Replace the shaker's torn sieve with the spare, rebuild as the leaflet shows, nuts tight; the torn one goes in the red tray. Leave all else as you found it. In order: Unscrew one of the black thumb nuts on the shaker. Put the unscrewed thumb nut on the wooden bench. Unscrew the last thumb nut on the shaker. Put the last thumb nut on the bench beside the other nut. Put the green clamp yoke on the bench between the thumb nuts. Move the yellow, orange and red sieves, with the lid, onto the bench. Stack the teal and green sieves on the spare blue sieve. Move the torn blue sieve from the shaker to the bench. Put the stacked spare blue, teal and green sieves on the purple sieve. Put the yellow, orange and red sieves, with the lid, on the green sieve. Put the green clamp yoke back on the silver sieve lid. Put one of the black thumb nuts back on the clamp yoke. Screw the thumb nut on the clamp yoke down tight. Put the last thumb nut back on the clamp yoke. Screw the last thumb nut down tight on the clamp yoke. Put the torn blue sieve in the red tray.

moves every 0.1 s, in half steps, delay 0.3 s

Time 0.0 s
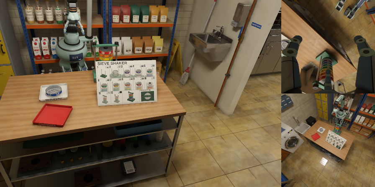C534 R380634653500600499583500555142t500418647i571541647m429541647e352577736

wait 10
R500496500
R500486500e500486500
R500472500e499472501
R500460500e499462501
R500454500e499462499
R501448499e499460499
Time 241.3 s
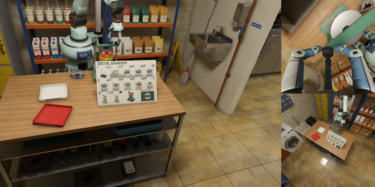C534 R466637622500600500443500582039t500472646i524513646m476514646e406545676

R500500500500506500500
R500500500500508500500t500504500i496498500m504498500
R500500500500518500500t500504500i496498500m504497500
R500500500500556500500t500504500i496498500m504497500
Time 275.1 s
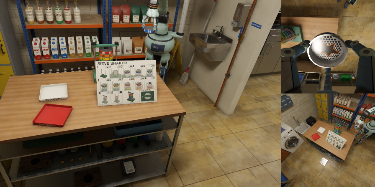C534 R531616653500600500598500481099t500441647i549528647m451528647e553552736

B497510494
B498509495
B499508496
B499506497
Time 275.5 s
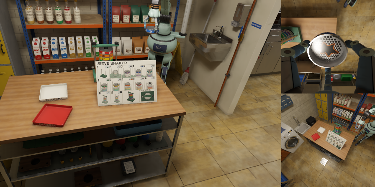C534 R534616654500600500598500479099t500441647i549528647m451528647e558552737

B499503498
B499502499
hold
B501501500
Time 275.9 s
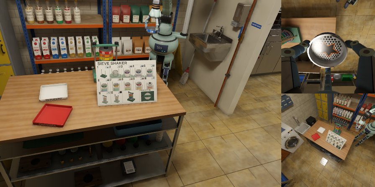C534 R535616654500600500597500478099t500441647i549528647m451528647e561552737

B502502500
B503504499
B504505498
B504506498
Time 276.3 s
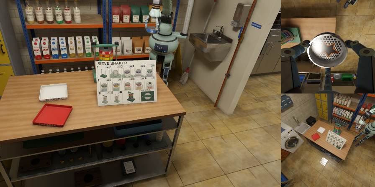C534 R536616654500600500597500478099t500441647i549528647m451528647e561552737

B505508498
B507509497
B508511497
B509512496
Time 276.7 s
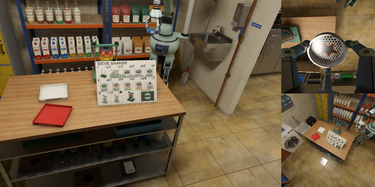C534 R537616652500600500597500477099t500441647i549528647m451528647e563552735

B509513496
B510514496
B511516495
B512518495
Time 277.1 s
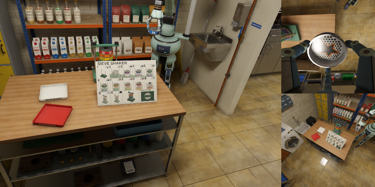C534 R539616648500600500597500476099t500441647i549528647m451528647e566552731

B513519495
B514519494
Ri477488498m522486497 B515520493
B516521494
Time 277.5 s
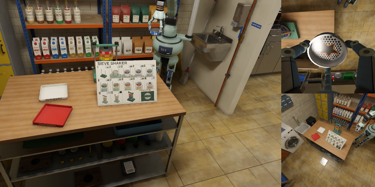C534 R543616642500600500597500475099t500441647i549528647m451528647e571552725

B517523494
B518524493
B518525492
B519527492
